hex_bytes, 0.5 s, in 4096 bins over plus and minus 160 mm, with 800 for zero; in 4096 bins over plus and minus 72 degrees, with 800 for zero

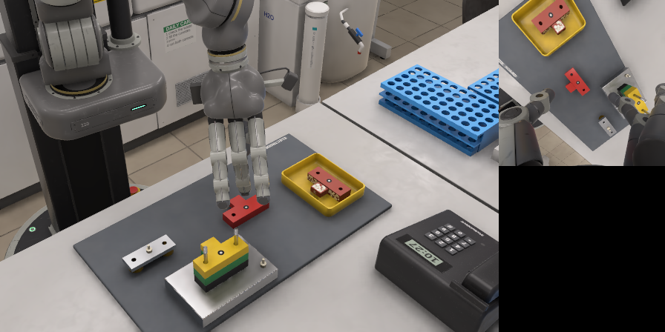R 0 646 768, 14 98 -16, 1 -16 -99, 99, tips 0 -62 176, 30 124 157, 0 60 178, -30 124 157. Base. Camera 769, 1 65 76, 100 -2 0

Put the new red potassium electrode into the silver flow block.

7DC7E696D73592FBC0593800800800800800800800800800800800800800800800
